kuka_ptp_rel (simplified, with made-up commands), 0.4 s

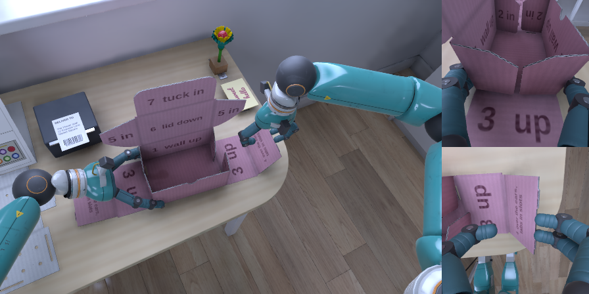R joints 107 72 -66 106 -85 89 -27, 519 -204 69, 0 4 -100, -7 -100 -4, 45, tips 0 -31 129, 12 31 130, -12 31 130. L joints 73 61 -44 89 -51 57 -163, 544 74 29, -5 -90 -43, -100 5 1, 120, tips 0 73 145, 12 -65 150, -12 -64 147. Torso joints 318. Base. Camera 238 109 746, 39 -27 -88, -40 -91 11

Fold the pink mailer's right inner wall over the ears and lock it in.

R: PTP_REL {A1 2.40, A2 -2.14, A3 0.97, A4 -1.05, A5 1.18, A6 2.49, A7 1.73}
R: GRIP(41.7)
R: SET_index({index_x 0.0, index_y -1.5, index_z -0.8})
L: PTP_REL {A1 0.01, A2 0.05, A3 -0.02, A4 0.17, A5 -0.06, A6 -0.10, A7 0.12}
L: GRIP(104.7)
